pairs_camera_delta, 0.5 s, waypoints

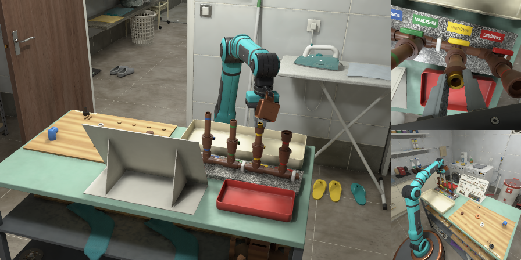R 237 -24 1628, -1 89 46, 99 -3 10, 21. Base. Camera 1811, 2 -89 -46

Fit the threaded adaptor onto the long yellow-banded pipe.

position x=+0 y=+0 z=+0 rotation rx=+0.0 ry=+0.0 rz=+0.1 grip=+13 | base forward=+0 left=+0 turn_left=+0.0
